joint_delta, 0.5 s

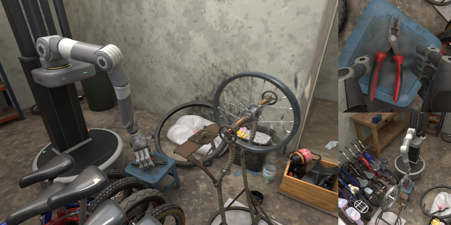R joints -12 90 11 98 27 -37 56, 511 185 284, 37 10 -92, 55 -82 14, 93, tips 0 -60 176, 30 56 178, 0 56 178, -30 57 178. Torso joints 578. Camera 1278 -492 1125, -58 68 -46, 78 63 -6

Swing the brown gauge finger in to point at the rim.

R503419504579515500498499t500501500i500500500m500501500r500500500
